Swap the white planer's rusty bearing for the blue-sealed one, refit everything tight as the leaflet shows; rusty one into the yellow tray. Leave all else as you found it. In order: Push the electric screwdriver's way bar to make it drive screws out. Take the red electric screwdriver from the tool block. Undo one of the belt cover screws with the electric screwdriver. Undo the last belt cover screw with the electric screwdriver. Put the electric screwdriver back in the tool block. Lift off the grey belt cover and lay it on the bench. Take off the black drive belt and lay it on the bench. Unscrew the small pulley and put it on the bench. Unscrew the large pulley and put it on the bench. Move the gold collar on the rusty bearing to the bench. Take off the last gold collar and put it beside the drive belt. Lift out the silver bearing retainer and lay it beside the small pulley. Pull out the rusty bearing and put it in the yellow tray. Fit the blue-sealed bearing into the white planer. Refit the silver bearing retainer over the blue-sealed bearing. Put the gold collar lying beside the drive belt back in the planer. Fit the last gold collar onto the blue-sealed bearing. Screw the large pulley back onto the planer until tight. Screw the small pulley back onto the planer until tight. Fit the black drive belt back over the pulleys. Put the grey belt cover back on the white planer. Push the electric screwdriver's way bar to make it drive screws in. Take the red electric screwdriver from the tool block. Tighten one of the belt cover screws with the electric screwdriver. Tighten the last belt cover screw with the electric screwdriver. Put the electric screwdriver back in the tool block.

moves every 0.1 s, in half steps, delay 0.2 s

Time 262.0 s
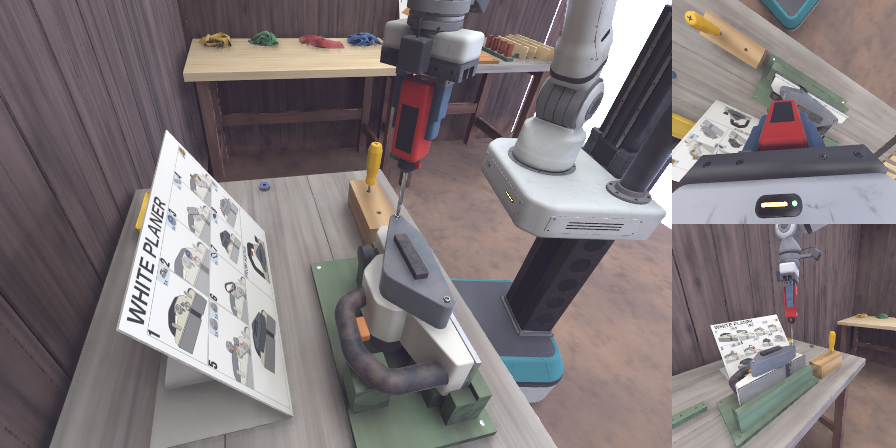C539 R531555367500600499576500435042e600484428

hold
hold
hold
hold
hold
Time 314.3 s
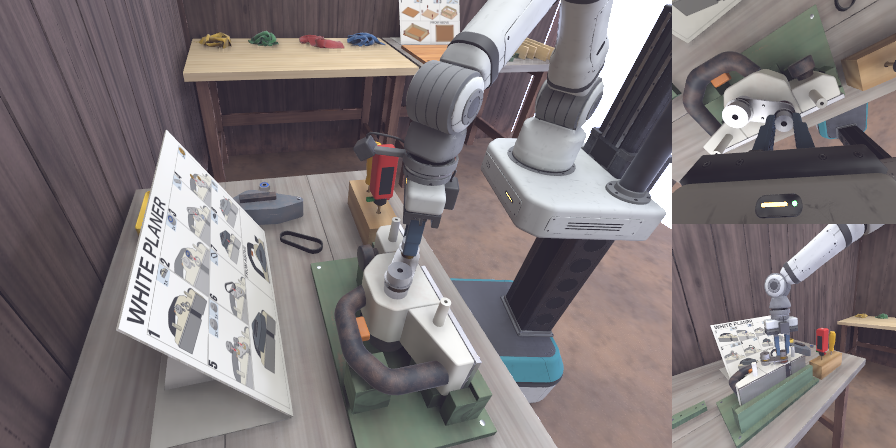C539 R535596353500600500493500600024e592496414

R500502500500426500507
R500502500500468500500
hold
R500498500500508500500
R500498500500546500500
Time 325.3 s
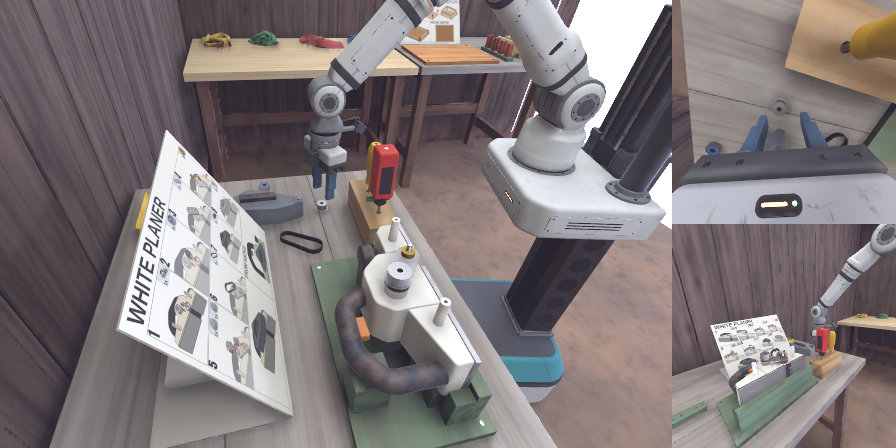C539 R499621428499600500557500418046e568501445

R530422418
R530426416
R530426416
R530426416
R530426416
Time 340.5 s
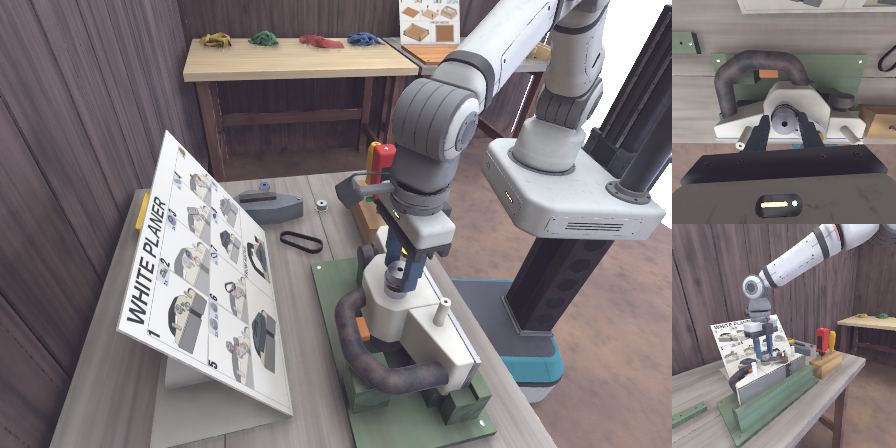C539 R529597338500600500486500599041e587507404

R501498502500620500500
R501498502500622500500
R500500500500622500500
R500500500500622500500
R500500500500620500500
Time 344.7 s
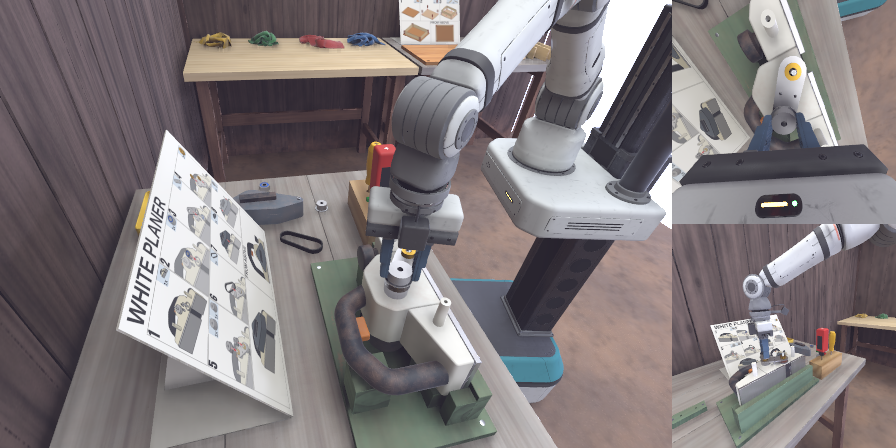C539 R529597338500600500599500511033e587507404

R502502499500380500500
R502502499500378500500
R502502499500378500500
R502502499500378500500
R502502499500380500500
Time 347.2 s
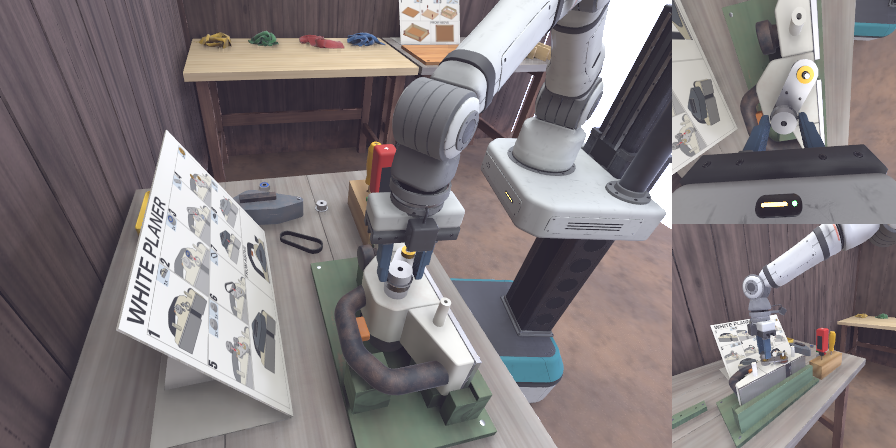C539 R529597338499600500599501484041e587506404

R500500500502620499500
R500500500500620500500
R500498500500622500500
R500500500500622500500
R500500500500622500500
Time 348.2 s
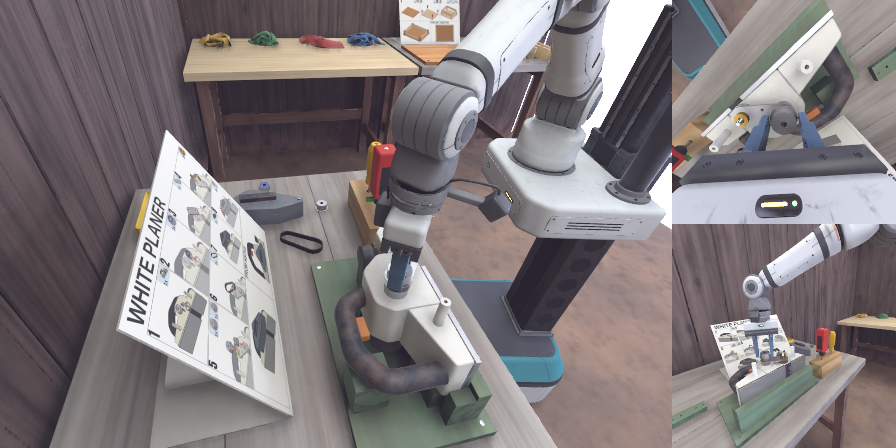C539 R529597338500600500439500421041e587507404

hold
hold
hold
R500498500500500500483
hold
hold
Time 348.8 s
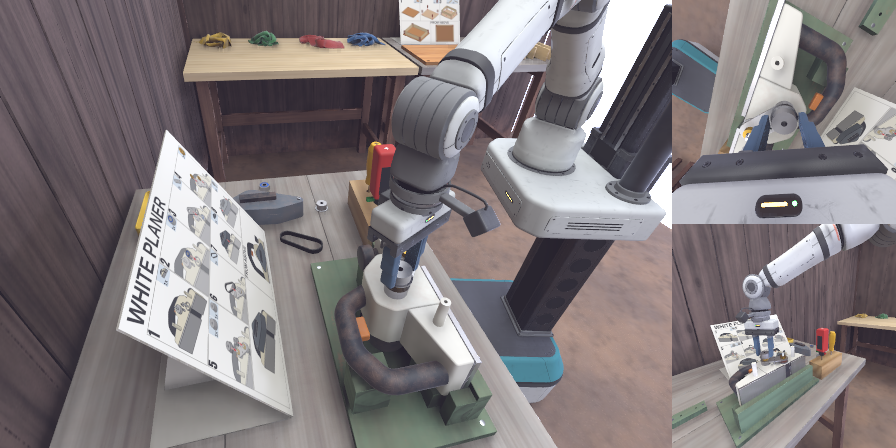C539 R529597338500600500428500430041e587507404

R500500500
hold
hold
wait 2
R500500500500452500500
R500500500500406500500
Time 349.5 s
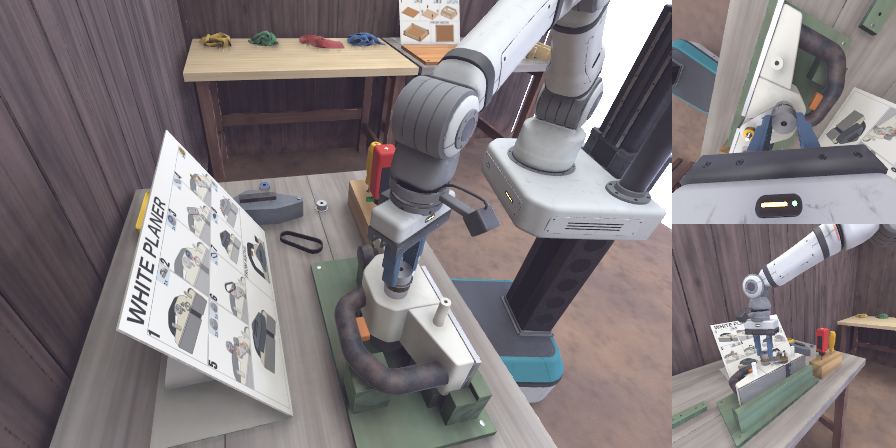C539 R529596338500600500428500431034e587507404

R500500500500380500500
R500500500500380500500
R500500500500380500500
R500500500499380498500
R500500500499378498500
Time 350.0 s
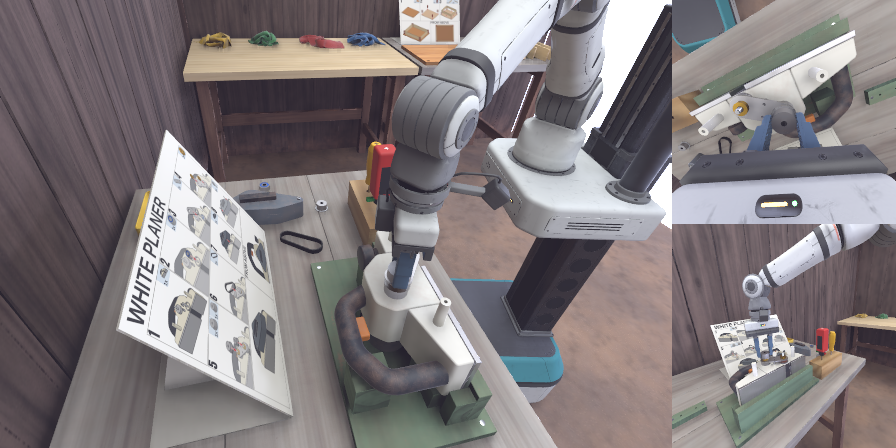C539 R529596338500600500512500401034e587507404

R500500500500378500500
R500500500498378501500
R500500500498380501500
R500500500500380500500
R500500500500380500500
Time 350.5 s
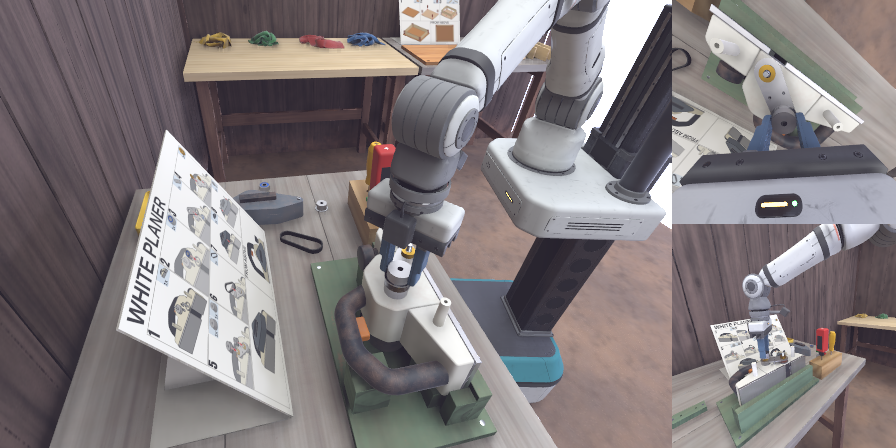C539 R529596338500600500592500460034e587506404

R500502500500378500500
R500502500500378500500
R500502500500378500500
R500502500500380500500
R500502500500380500500
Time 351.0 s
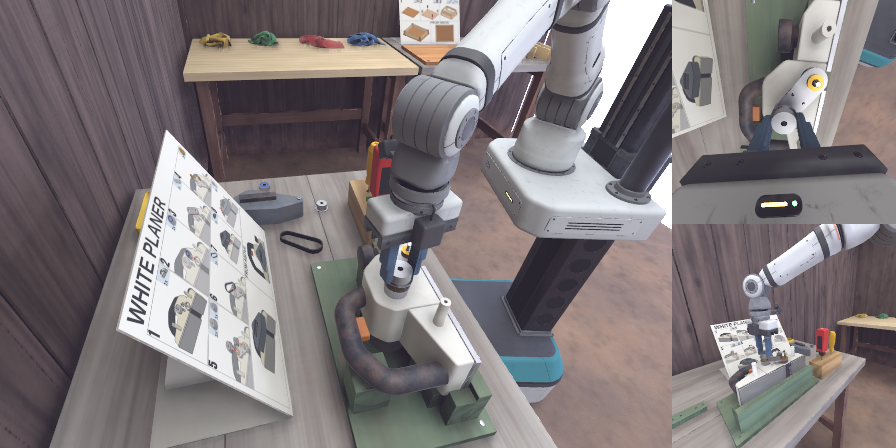C539 R529596338500600500581500559034e587507404

R500502500500378500500
R500502500500378500500
R500502500500378500500
R500502500500380500500
R500502500500386500500
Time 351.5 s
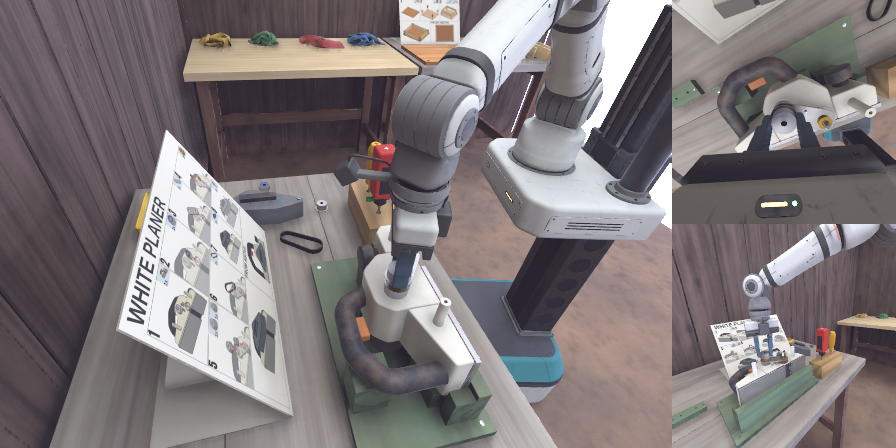C539 R529596338500600500489500599034e587507404

R500498500500426500500
R500494500500468500500
R500490500
R502488499
hold
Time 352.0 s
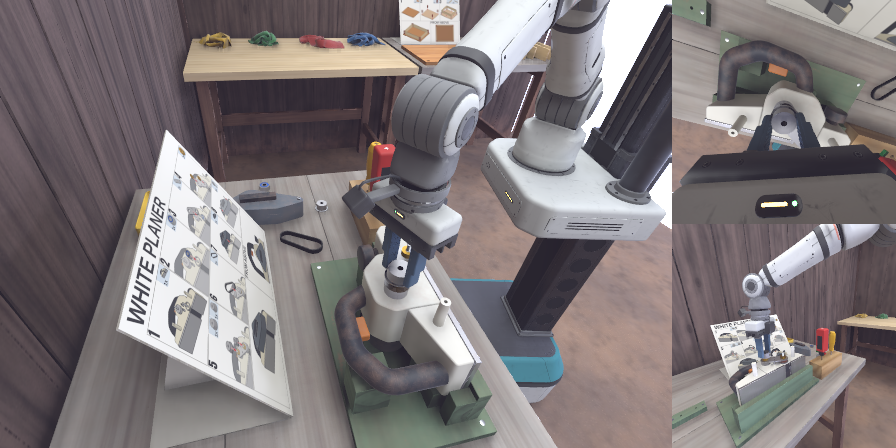C539 R529595338500600500440500580034e587506404

R500496500
hold
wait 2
R498478507500512500500
R493458517500528500500
R479450545500550500500
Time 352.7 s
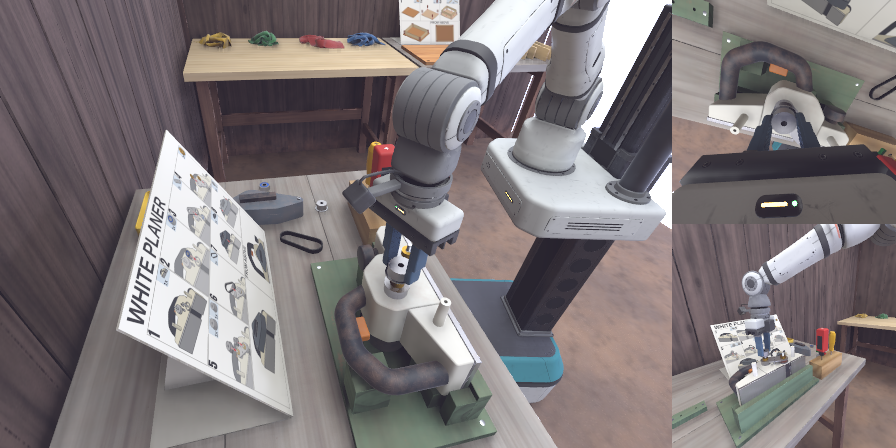C539 R529594338500600500440500580034e588506405

R464464574500564500500
R450480597500570500500
R448490604500568500500
R446498606500568500500
R446500606500566500500
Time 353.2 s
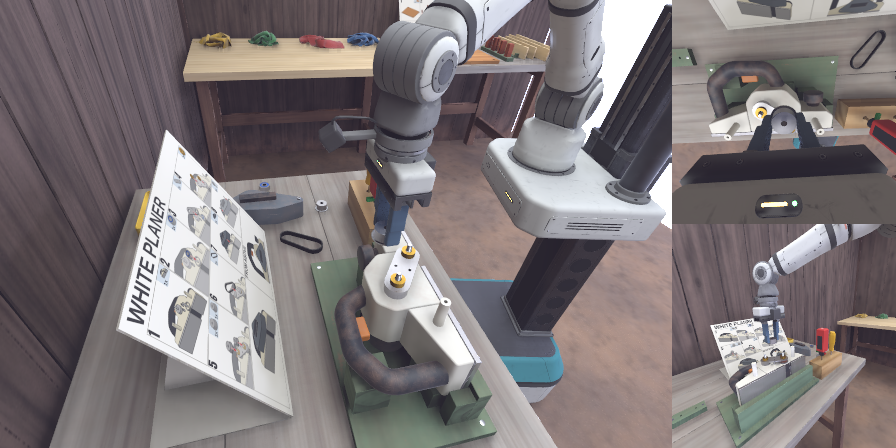C539 R521586353500600500484500599034e586499415

R445500607502566499500
R446498606502566499500
R446500606502566499500
R446500606501566502500
R446500606501566502500
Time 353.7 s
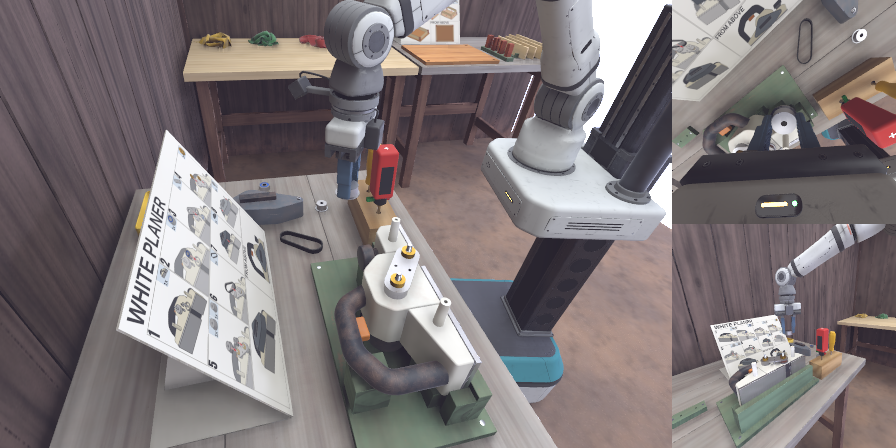C539 R507586379501600500540500591034e581496428

R449500606501566502500
R460506609500568500500
R475516612500572500500
R503528609502574499500
R523538605502572499500
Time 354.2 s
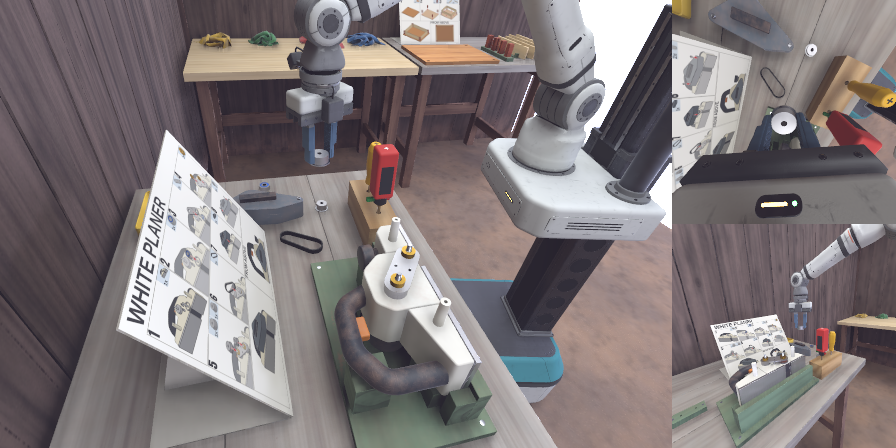C539 R495587406500600499584500554034e577495439

R542546599502570499500
R550548594501568502500
R555550590501566502500
R555550590500564500500
R555554590500566497500
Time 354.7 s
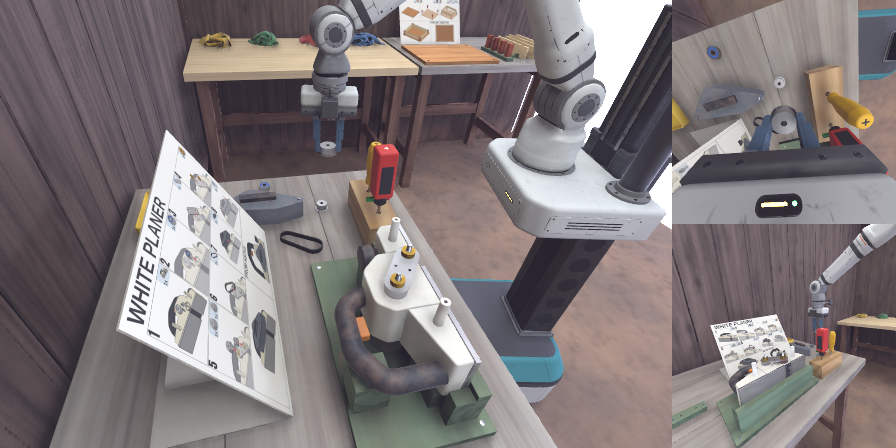C539 R503597431499600500600501495034e581489450

R554558589502568499500
R547570578502570499500
R538582565500574500500
R525600544500574500500
R514606525502568499500
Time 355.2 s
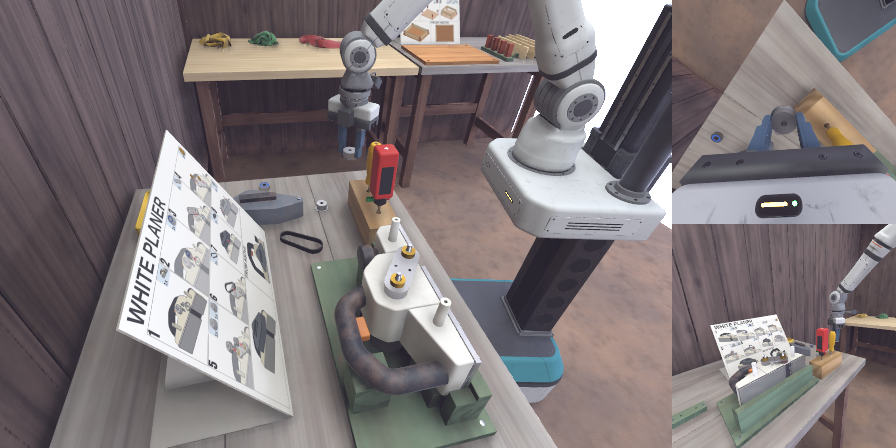C539 R516612453500600500580500440034e581489459

R506594510502554499500
R501574504500538500500
R500548500500522503500
R500526500
R502512499
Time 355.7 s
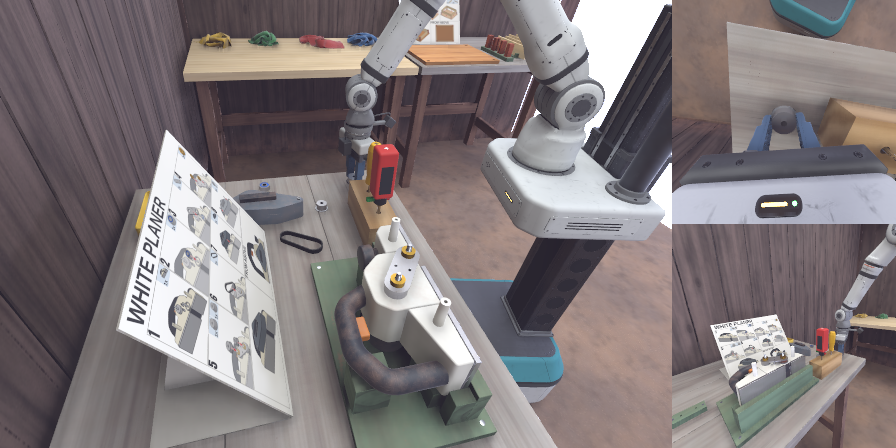C539 R518636458500600500543500410034e569499460

R500508500
hold
R500504500
hold
hold
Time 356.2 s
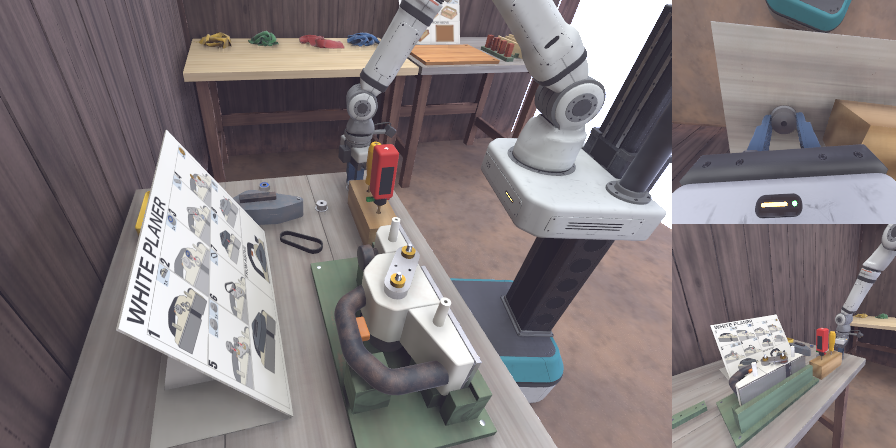C539 R518637458499600500542500409034e568500460

R500502500500500500512
R500500500
hold
hold
hold
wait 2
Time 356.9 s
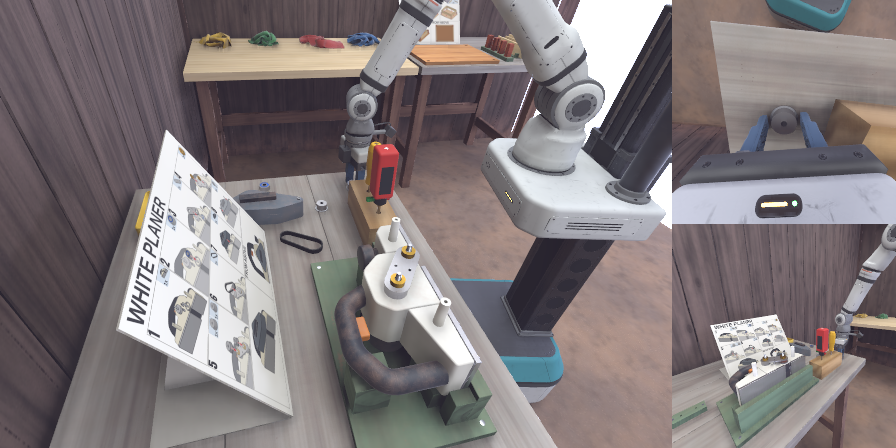C539 R518637458499600500542500409046e568500460

hold
R500478500500500500487
R499456498
R496428493
R491412484500502500500
R482402470499504498500
R473400457499506498500
R463408442
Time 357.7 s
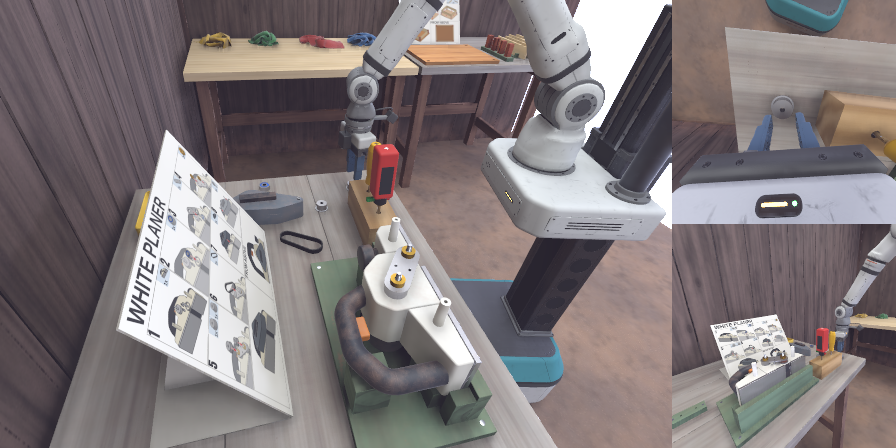C539 R517623456499600500541500409033e578491459

R458418433500504500500
R455432428
R454442429500504500500
R459456435
R466464437500504500500
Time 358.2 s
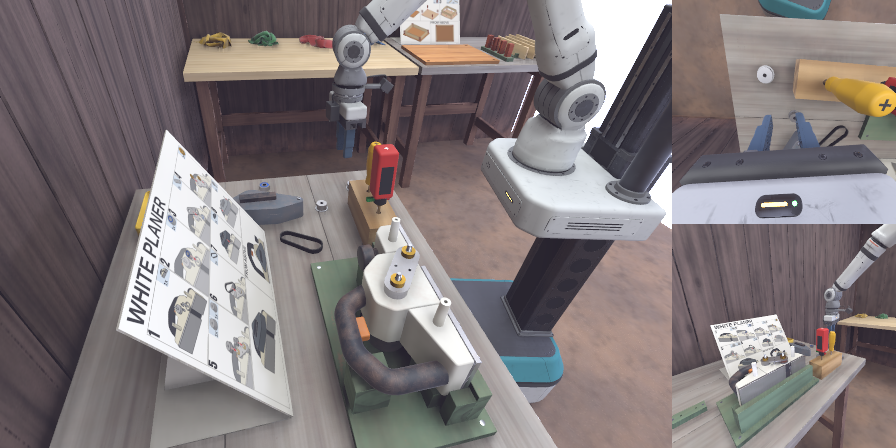C539 R506601438500600500537500407033e582489452

R471464424
R475460408500504500500
R489464396500504500500
R506470391500504500500
R526478393498504501500
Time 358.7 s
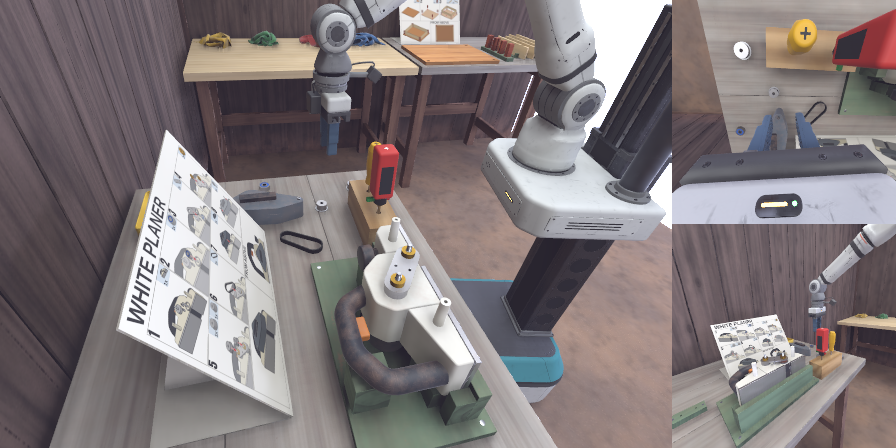C539 R499592421500600501535501406033e579492443

R538484392497504500500
R550492396499504498500
R556496400500504500500
R562498404500504500500
R565498404
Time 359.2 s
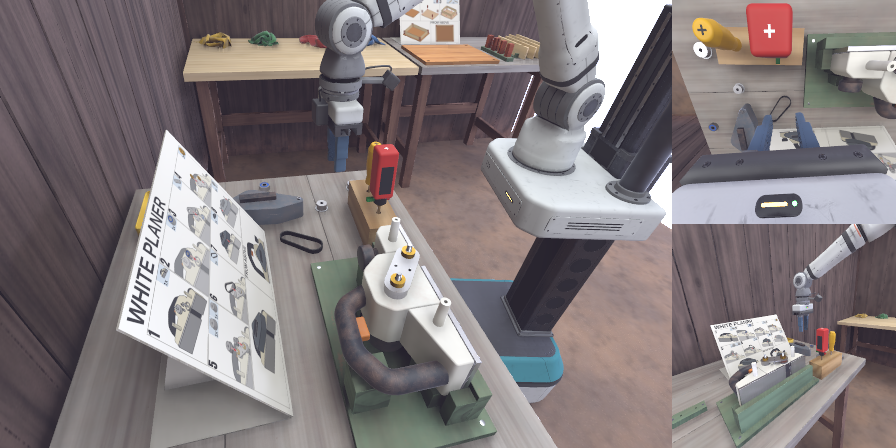C539 R508588394500600500531500405033e584492432

R565500404499504498500
R565500404
R563500405500504500500
R561500409500504500500
R553500421
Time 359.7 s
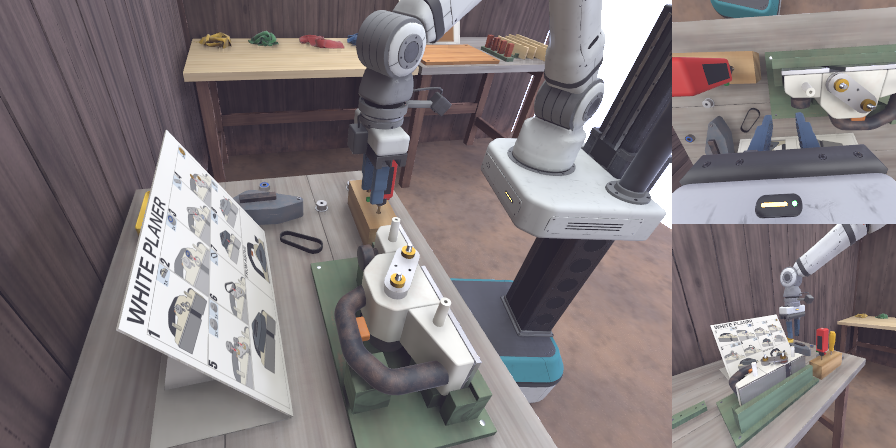C539 R524588370500600500528500404033e591491422

R541498438497502500500
R527500458
R517500474
R508500488
hold
